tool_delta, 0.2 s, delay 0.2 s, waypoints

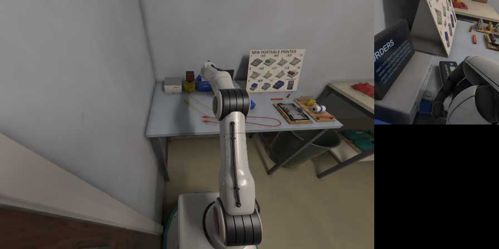R 261 545 859, 1 90 44, 100 0 -1, 0, tips 26 65 151, 26 81 157, 10 62 92, -14 58 83, -30 58 74. Base. Camera 562, 0 73 68, 100 0 0

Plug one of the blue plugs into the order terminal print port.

R513493502502501497500t500501499i503486494m500501496r499501496l500501497 B500500500
